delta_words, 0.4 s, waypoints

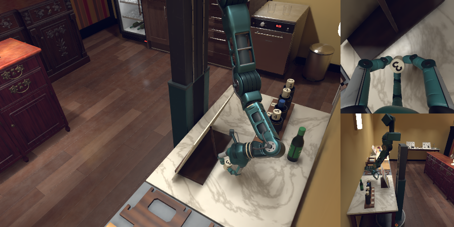R 184 879 708, -27 90 34, 93 34 -15, 29, tips 0 -21 152, 20 12 152, -21 12 152. Base. Camera 946, -4 64 77, 100 7 0

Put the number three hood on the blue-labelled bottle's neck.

R right 17 up 7 near 72 tipnear 16 cw 17 tipright 8 close 15t500507497i490494495m510495496 B500500500
